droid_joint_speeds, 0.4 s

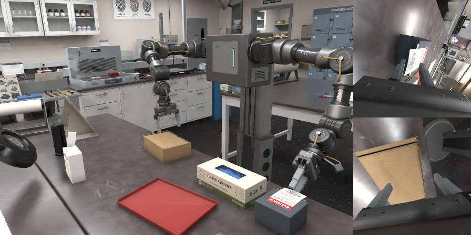R joints 94 7 -118 96 -55 6 87, 474 -35 123, -9 14 -99, -100 -3 8, 110. L joints 74 89 -146 92 36 -11 5, 390 688 86, 80 15 -58, 56 11 82, 36. Torso joints 937. Base. Camera 1117 1215 582, -46 -84 -28, -87 49 -4

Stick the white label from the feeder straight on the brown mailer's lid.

[0.00, 0.00, 0.00, -0.01, 0.00, 0.01, 0.00, 0.00, 0.00, -0.01, 0.00, -0.01, 0.00, 0.00, 0.01, 1.00, 0.000, 0.000, 0.000, 0.000]
